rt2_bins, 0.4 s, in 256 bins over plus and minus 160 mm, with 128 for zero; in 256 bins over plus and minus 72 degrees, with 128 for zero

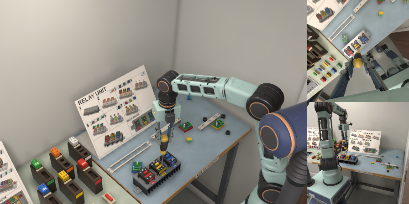R 447 156 269, -1 2 -100, -34 -94 -1, 31. Base. Camera -337 883 1382, 58 -49 -65, -62 -78 4

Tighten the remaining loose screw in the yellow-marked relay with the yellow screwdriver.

0 131 129 128 128 128 48 214 128 128 128
